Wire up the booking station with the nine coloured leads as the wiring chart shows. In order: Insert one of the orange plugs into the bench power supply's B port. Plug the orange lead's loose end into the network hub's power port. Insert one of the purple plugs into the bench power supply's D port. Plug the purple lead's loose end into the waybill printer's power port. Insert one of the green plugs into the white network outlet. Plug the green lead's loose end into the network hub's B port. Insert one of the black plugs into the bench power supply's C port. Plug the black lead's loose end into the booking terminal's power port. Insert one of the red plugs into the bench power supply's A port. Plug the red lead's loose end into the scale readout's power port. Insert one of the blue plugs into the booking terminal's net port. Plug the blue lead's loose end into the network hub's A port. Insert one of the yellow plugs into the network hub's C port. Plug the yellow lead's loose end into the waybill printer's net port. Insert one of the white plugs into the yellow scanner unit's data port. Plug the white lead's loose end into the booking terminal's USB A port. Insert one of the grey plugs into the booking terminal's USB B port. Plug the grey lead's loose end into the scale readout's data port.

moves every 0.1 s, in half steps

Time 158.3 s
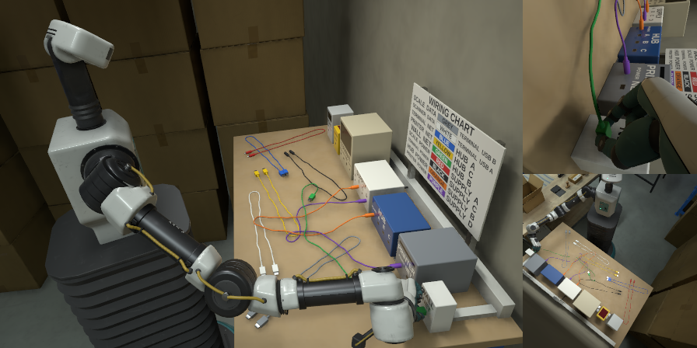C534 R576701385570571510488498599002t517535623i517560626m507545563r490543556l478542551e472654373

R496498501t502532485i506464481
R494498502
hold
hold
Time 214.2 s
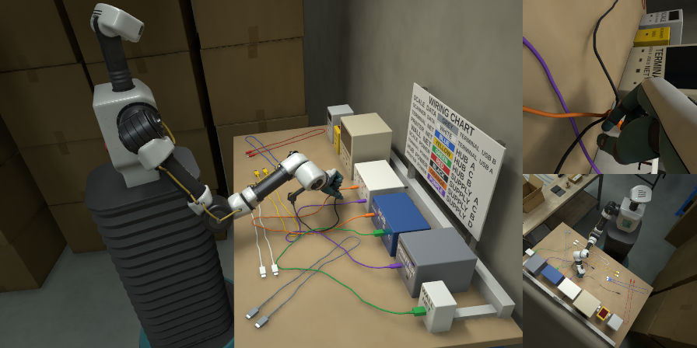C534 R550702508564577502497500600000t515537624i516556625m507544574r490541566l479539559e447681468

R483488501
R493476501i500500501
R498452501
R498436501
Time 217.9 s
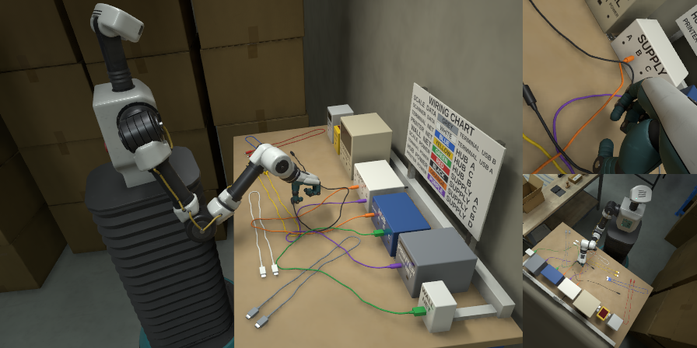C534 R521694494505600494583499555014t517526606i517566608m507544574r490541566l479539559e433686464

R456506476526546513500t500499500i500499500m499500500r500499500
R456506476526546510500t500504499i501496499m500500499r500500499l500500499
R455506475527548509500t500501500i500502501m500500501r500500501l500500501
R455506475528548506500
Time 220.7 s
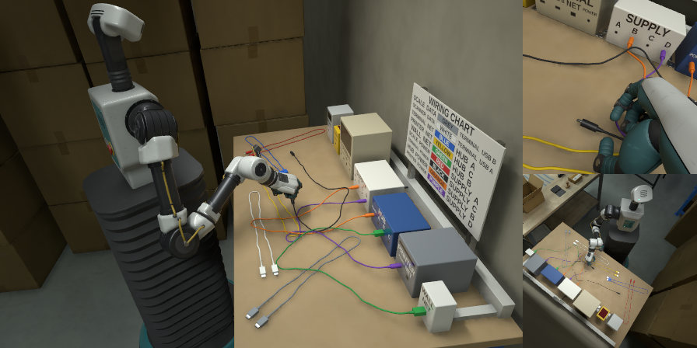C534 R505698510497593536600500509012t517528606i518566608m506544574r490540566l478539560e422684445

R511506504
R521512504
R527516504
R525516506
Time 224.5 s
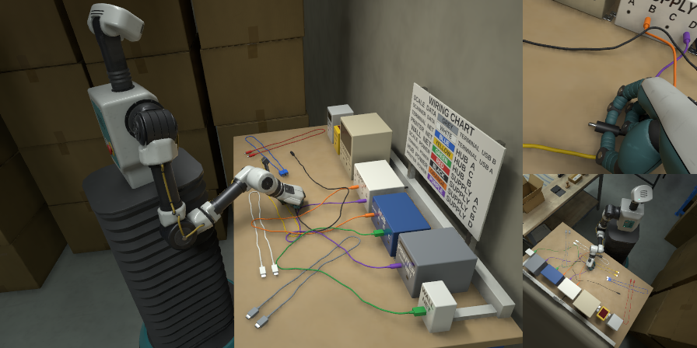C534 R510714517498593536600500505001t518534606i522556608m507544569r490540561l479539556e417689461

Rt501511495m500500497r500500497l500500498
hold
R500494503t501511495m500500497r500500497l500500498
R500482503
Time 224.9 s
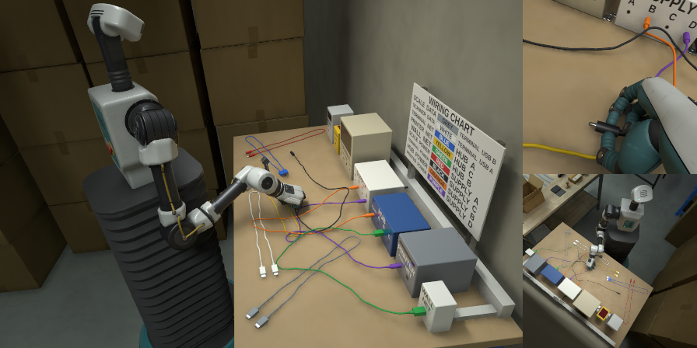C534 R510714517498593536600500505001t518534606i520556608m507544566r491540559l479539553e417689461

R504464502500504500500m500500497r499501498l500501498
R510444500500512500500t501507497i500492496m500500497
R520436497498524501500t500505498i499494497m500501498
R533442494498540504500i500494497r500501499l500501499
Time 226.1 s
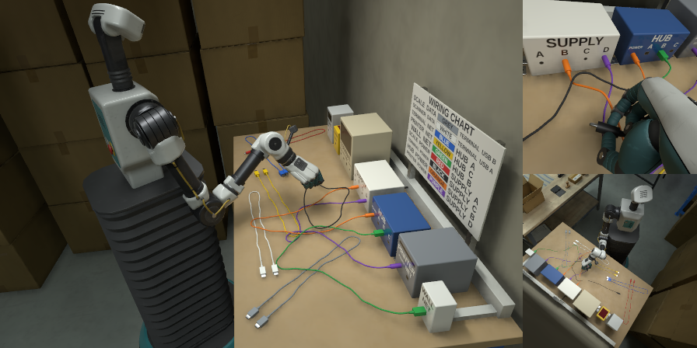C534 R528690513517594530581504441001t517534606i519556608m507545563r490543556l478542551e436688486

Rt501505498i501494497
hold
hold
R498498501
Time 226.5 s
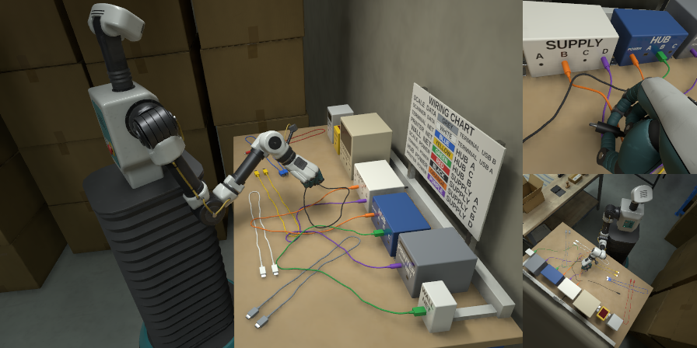C534 R528690512517594530581504441001t517534606i518556609m507545562r490543555l478542551e437688486

B500502503
B501504505
hold
hold
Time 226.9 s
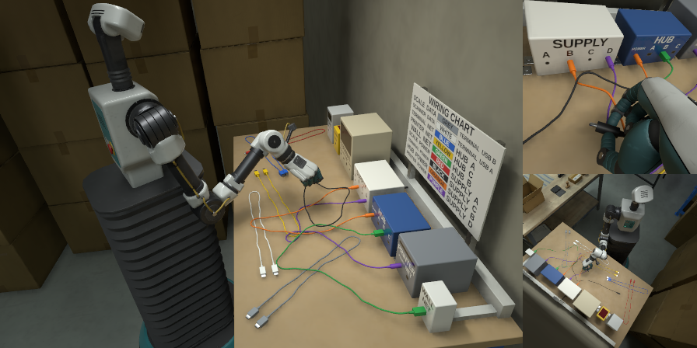C534 R527690515517594530582503442001t517534606i518556609m507545562r490543555l478542551e437688488

hold
hold
hold
hold
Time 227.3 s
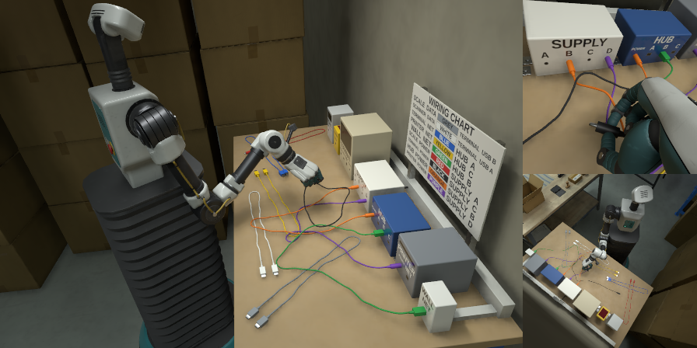C534 R528690514517594530582504442001t517534606i518556609m507545562r490543555l478542551e437688488

hold
R507500499500510500500
R516504495500522500500
R527508492498534501500
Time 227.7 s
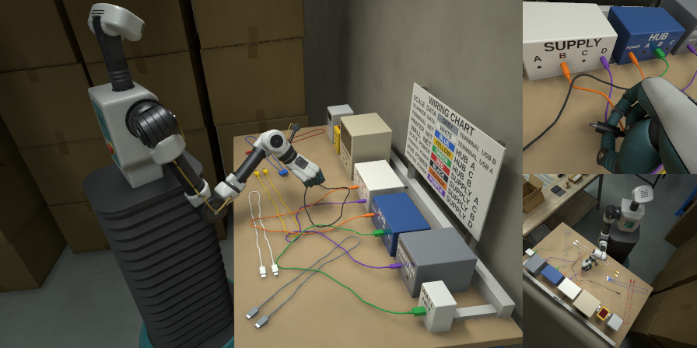C534 R530691514520594528575504435001t517534606i518556609m507545562r490543555l478542551e438687489

R534510491498542501500
R541512490498548501500
R544514488498554501500
R546514487498556501500
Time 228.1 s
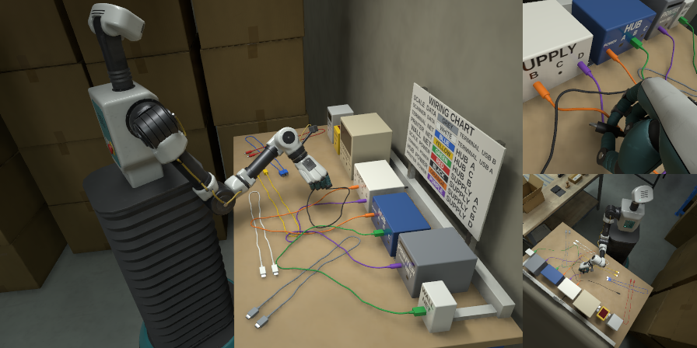C534 R539694511527594519548504413001t517534606i518556609m507545562r490543555l478542551e446684495

R546514487500556503500
R544514488501552502500t499505498
R538512490501546502500t500506497i502492495
R529508492500536500500t500507497i502491495m500500501
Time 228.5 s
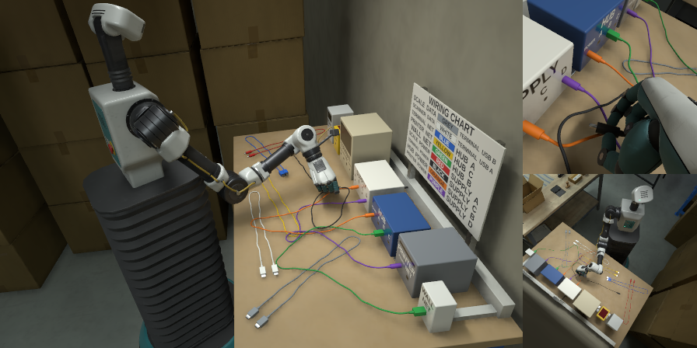C534 R548698508530595510516505401001t516534607i519556608m507545562r490543555l478542551e457677500

R521504494500526500500t500505497i501493496
R509500498500514500500
hold
hold
R497496500
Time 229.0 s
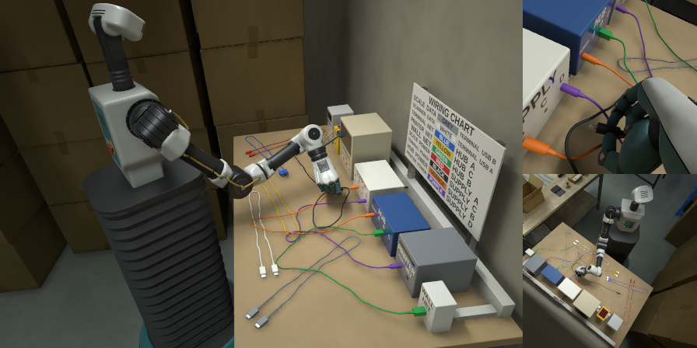C534 R550698508531595507507505400001t516534606i518556608m507545563r490543555l478542551e461674501

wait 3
R497496500
hold
hold
R511496501499506498500
R530498502500512497500
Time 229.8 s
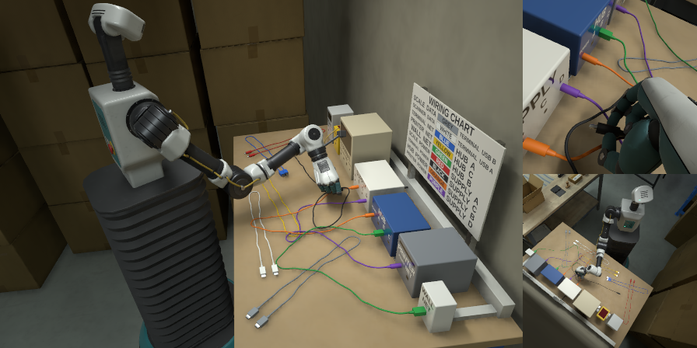C534 R551699507531595506506505400001t516534606i518556608m507545563r490543555l478542551e462673502

R549500504501518494500
R557506504501520494500
R548516503501516494500t501506497i502492495
R531526501500510497500t501508497i502491495
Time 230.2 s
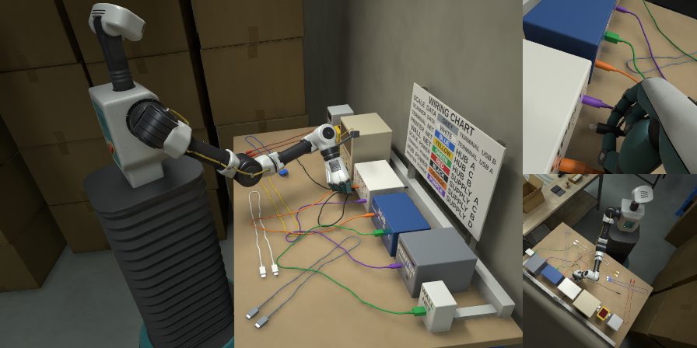C534 R562701508535594502493505400001t516534606i519556608m507545563r490543555l478542551e471664506

R513528500t501509496i502490494
R503518500t503511495i502489494
R498510501t503509495i502490495
Rt502506497i499494497m500500499
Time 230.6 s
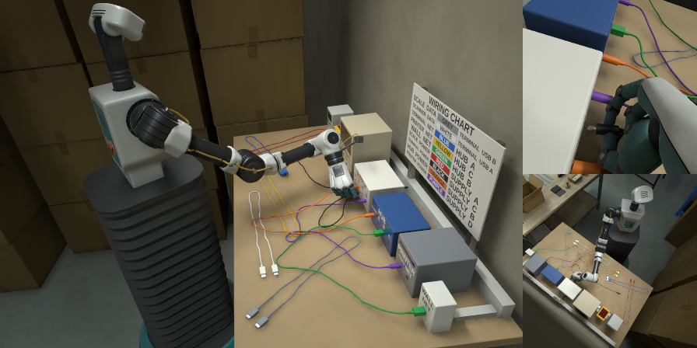C534 R564706508535594502492505400001t516534607i523555608m507545563r490543555l478542551e473662507

hold
Ri498494497
hold
hold
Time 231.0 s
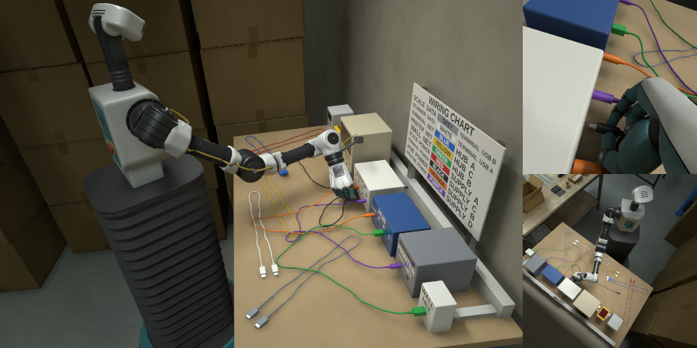C534 R564706508535594502492505400001t517534607i518556609m507545562r490543555l478542551e473662507

R498494501499498496500
R501492502499496493500
R503494500501496494500
R506494501
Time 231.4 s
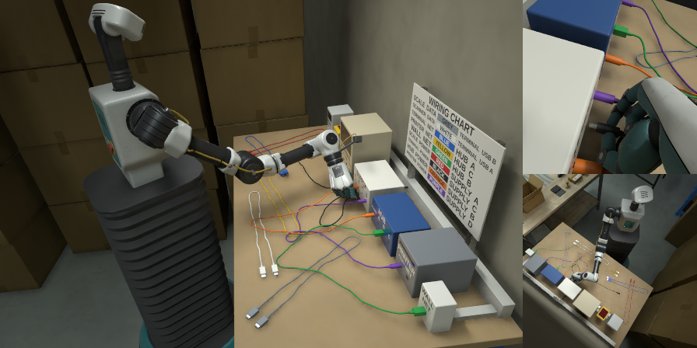C534 R565705508538593502493505400001t517534606i518556609m507545562r490543555l478542551e472663506

R507496499
R506494501
R506494501
R508494501t502507497i502492496
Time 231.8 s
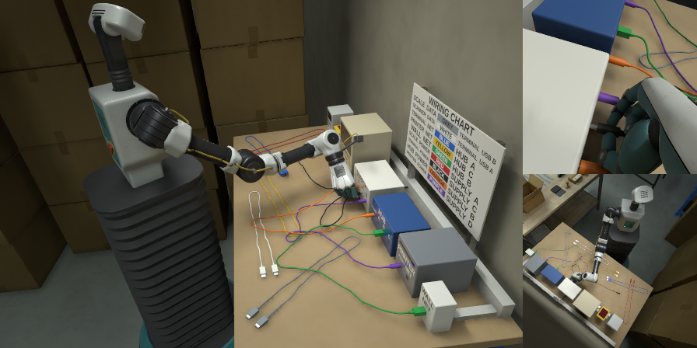C534 R566705508538592503494505400001t516534606i518556609m507545562r490543555l478542551e473662507

Rt502508497i502491495m500500501
Rt503509496i502490494
Rt503510495i501489493
Rt504511494i502488493
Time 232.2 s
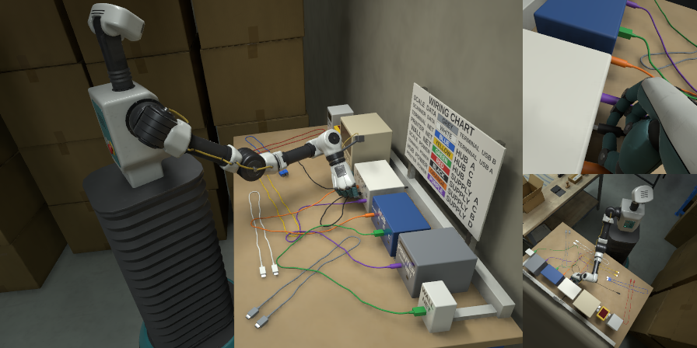C534 R567705508538592503494505400001t515534606i518556608m507545563r490543555l478542551e474661507

Rt504513494i503487493
R504496502t505518490i504482489r500500501
R507496502t505523486i505479485
R510494503i505479484
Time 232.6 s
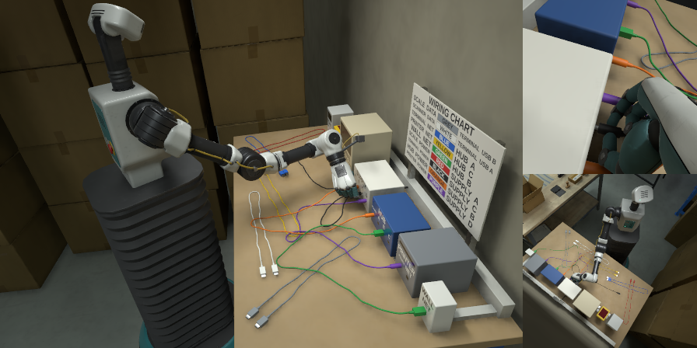C534 R567705508538592503494505400001t515534606i519555608m507545563r490543556l478542551e474660507

R510494503t506523485
R512492503r500500499
R514492504
R515492503
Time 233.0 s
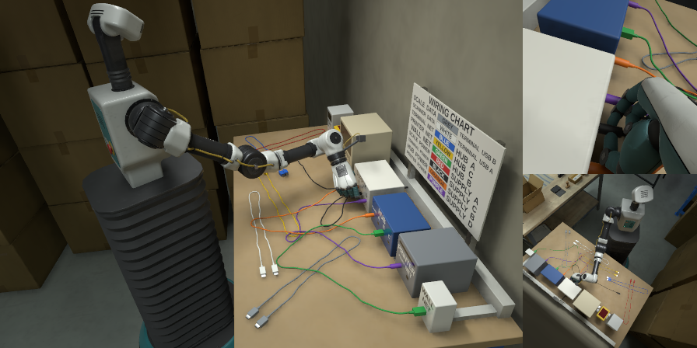C534 R568705508538593503494505400000t514535606i519556608m507545563r490543556l478542551e475659508

R515492503
R512494503
R512492503
R515492503
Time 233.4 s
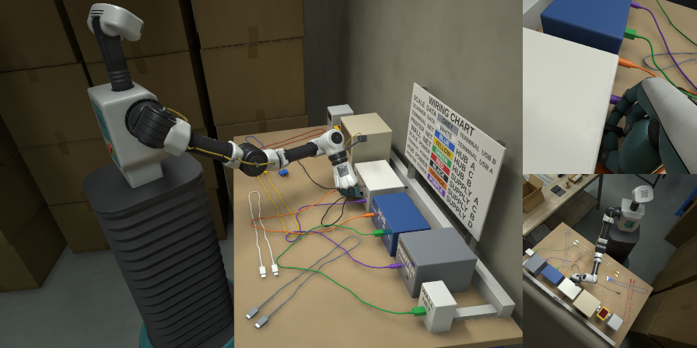C534 R569705508538593503494505400000t514535606i519556608m507545563r490543556l478542551e476657508

hold
R507492502
R497494500
R492494499
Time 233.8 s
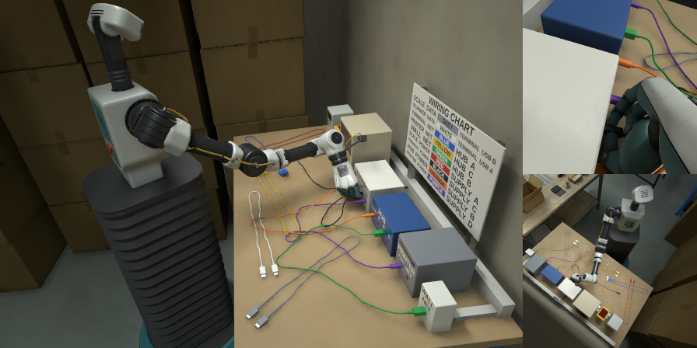C534 R569705508538592503494506400000t514535606i519556608m507545563r490543556l478542551e476658508

hold
hold
Rt505520487i505480486
Rt505522485i505479484
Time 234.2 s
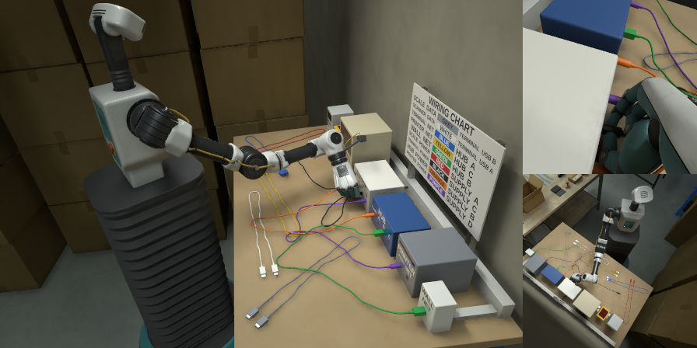C534 R569705508538592503494506400000t515535606i519555608m507545563r490543556l478542551e475659507

R496494501t504518490i504483489
Rt501506497i501494497
Rt500499500i500501500
Rt500497501i500503500
Rt501495500i500504499
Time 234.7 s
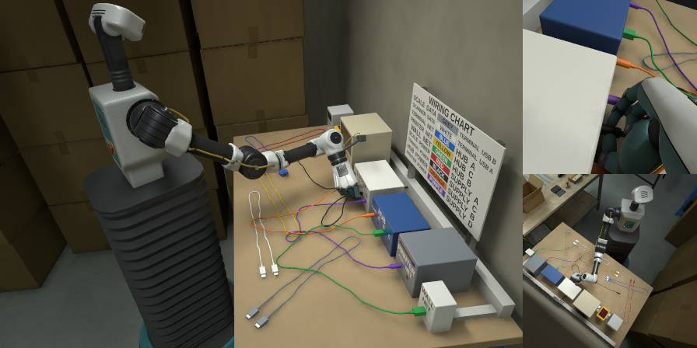C534 R568705508538592503494506400003t515533607i518558609m507545563r490543556l478542551e475659507

Rt501493500i499508499m500499505r500498504l501498502
Rt502494500i499508499m500498507l500499503
Rt502494500i499507499m500498508r500498507l501498505
Rt502495500i499505500m500500506r500500504l500499503
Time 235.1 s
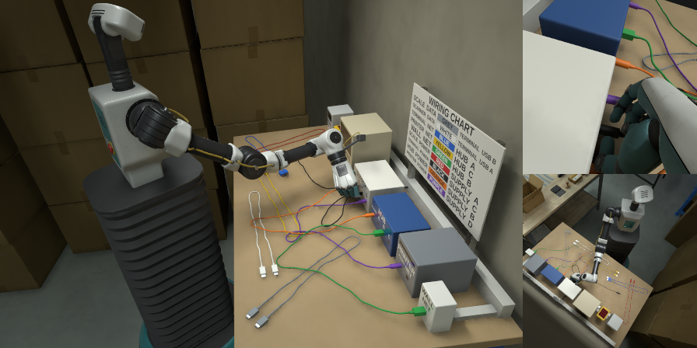C534 R568705508538592503494506400010t517529606i518564606m507543571r490541561l478540555e475659507

Rm500501504r500500502l501498503
Rt501497500r500500502l501499503
Ri499502502
Rt500499500r500500502l500500502
Rm500500501r500500502
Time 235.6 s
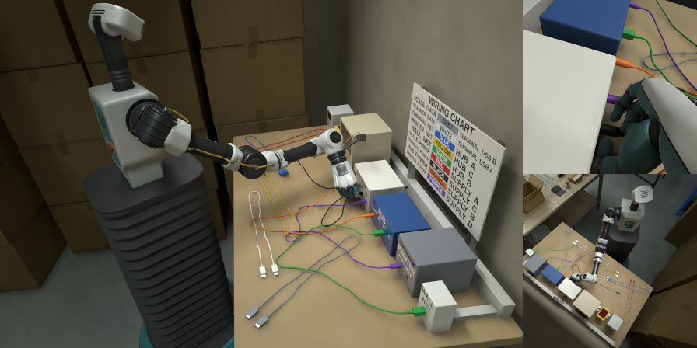C534 R568705509538592503494506400013t518526605i518565607m507544573r490541564l479539558e475659507

Rt500500501
Rt500501500i500501501r500499501
Ri500500501
Rt500501501
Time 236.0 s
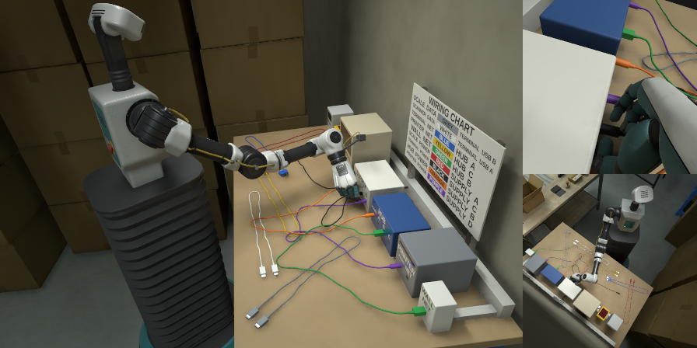C534 R568705509538592503494506400012t518527606i517565608m507544574r490540566l479539559e475659508

R496498498t499498501i499503500
R490482497
R483464498t499497501
R469450496500490500500t499500500i500501500
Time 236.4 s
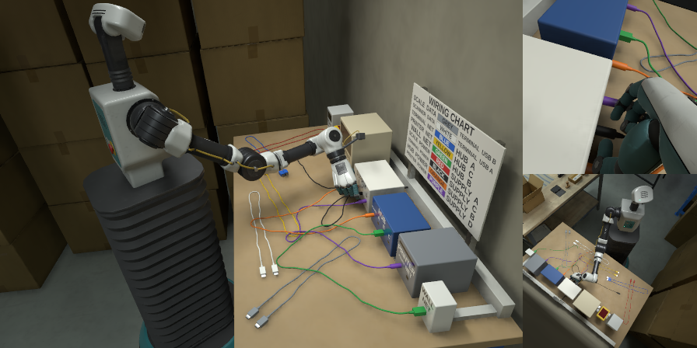C534 R567702508538592503494506400015t517525607i517568608m507544574r490540566l479539559e474661507

R453450496498478501500t500502500i500499500
R443464492497464500500
R445480492497454500500i500499500
R449492490497446500500t500501500
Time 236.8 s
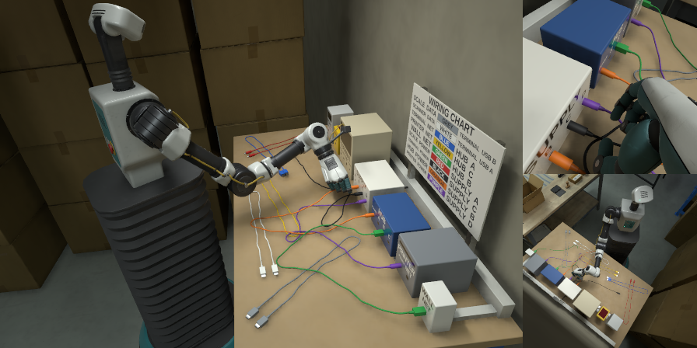C534 R557695507536593511517505402013t517527607i517567608m507544574r490540566l479539559e463673500

R454496490497444500500
R455500492498444501500
R455500492498444501500
R455500492499444498500
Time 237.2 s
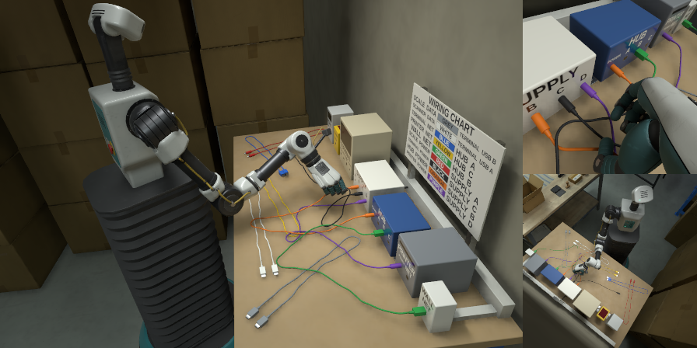C534 R548695506529593522554503416012t517528607i517567608m507544574r490540566l479539559e452682487

R457500494499446498500
R458500492499446498500
R458500492500444500500
R455502492500444500500
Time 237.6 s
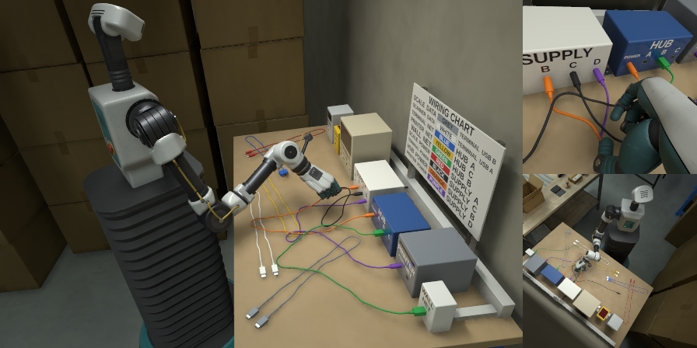C534 R539696505520593531582502442012t517528607i517567608m507544574r490540566l479539559e444685470

R457500494499444498500
R457500494499444498500
R458500495499444498500
R458500495500444500500
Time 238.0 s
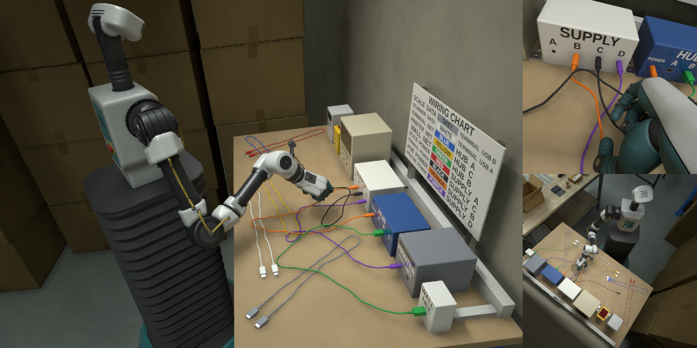C534 R530697503507593535598500478012t517528607i517567608m507544574r490540566l479539559e441680447

R458500495500444500500
R461500495500448500500
R465502497500452500500
R472500500500462500500
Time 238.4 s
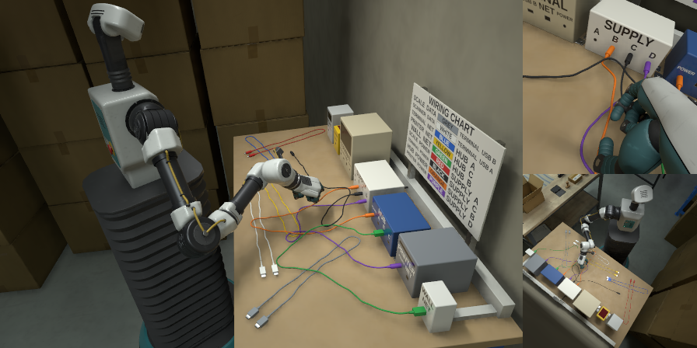C534 R522697502494594535599500515012t517528607i517567608m507544574r490540566l479539559e444663424

R480500501500472500500
R488498502501484502500
hold
hold
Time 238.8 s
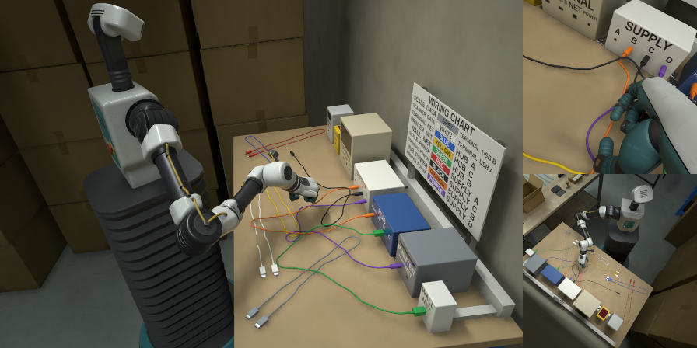C534 R518698502489593534596501529012t517528607i517567608m507544574r490540566l479539559e447653417

R501498502
hold
B501501500
B504506500
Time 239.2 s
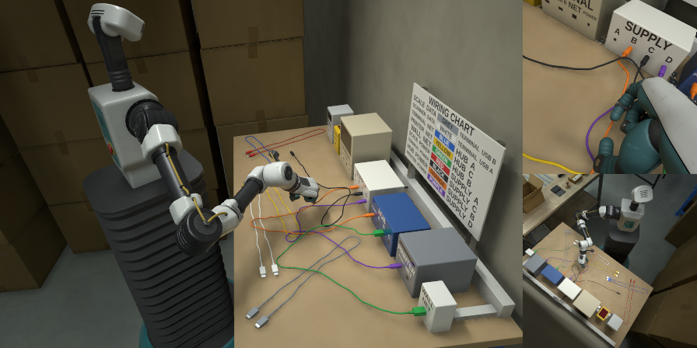C534 R518698502489593534596501528012t517528607i517567608m507544574r490540566l479539559e447653417

B508514500
R499498508499500498500 B513523500
B519532500
B524540500
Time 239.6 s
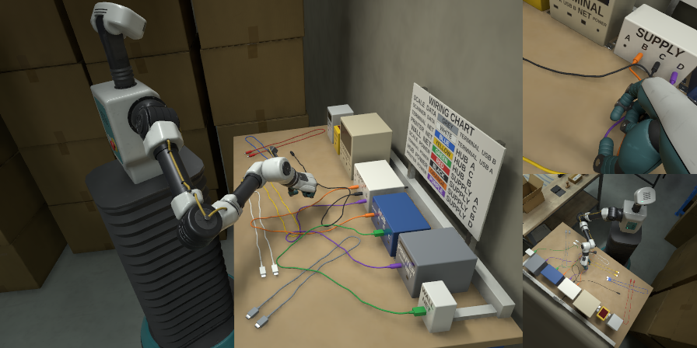C534 R518697511490593534596500528012t517528607i517567608m507544574r490540566l479539559e446654427

B527546500
B530551499
B533556499
B535559500
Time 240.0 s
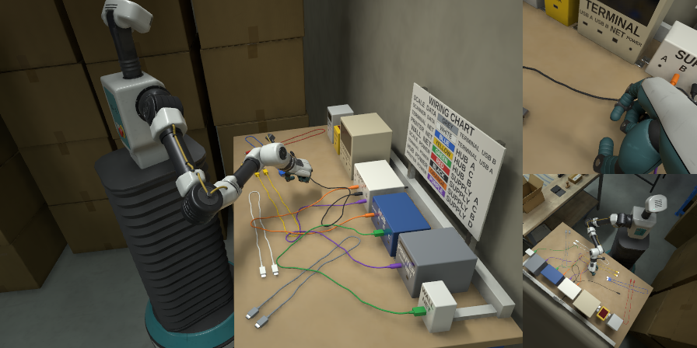C534 R516698536490594534596500528012t517528607i517567608m507544574r490540566l479539559e444653451

B536561500
B536561500
B536560499
B534558499
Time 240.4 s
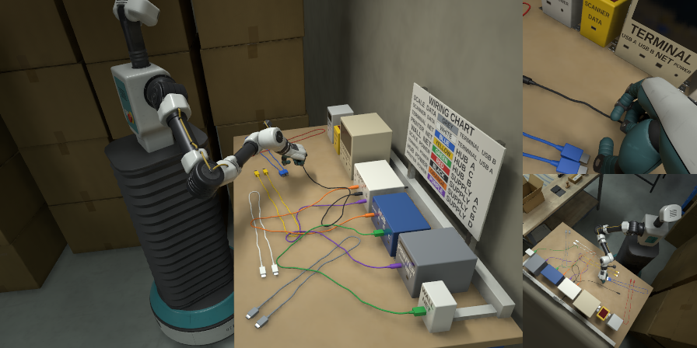C534 R514698566490594534596500528012t517528607i517567608m507544574r490540566l479539559e442653481

B533555500
B530550500
B526544500
B522537500
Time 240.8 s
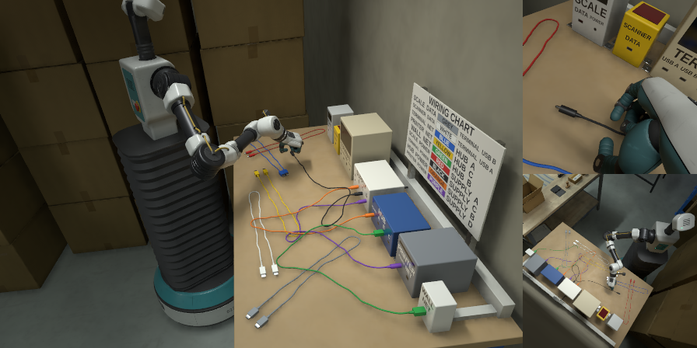C534 R513698591490594534596500528012t517528607i517567608m507544574r490540566l479539559e441653505

B518530500
B513522500
B507513500
hold
